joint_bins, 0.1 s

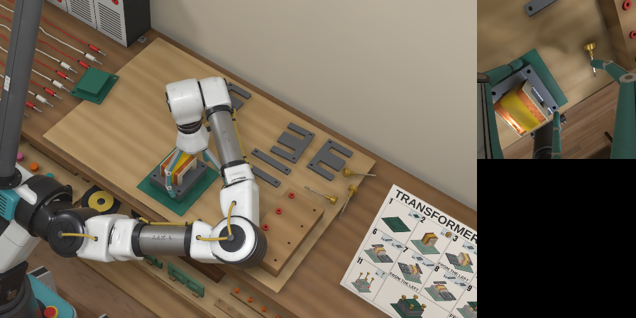R joints 157 65 -107 118 -73 110 19, 478 -303 872, 2 -20 -98, -86 -51 9, 148, tips 0 -80 199, 69 40 199, -70 40 199. Torso joints 82. Base. Camera -334 -905 2343, 51 31 -80, 59 -80 6

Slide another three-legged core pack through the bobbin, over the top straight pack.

131 126 131 123 131 133 126 182 128 131 128 125 126 128 131 126 128 128 128 128 128
